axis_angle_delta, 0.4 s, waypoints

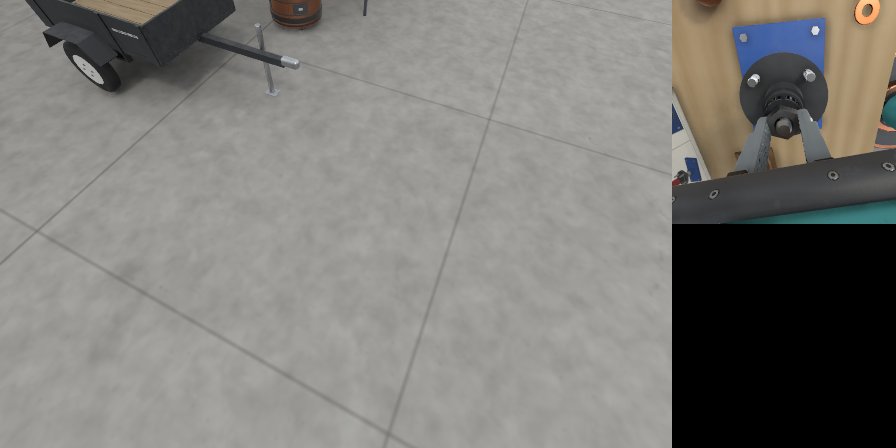R 603 -211 969, 0 0 -100, -98 -20 0, 31. Base. Camera -3080 -2258 1798, 42 23 -88, 49 -87 0

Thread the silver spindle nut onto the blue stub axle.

position: 0.0 0.0 -0.1; rotation: 0.00 0.00 -1.00 62.1; gripper: 0.0
base: 0.0 0.0 0.0
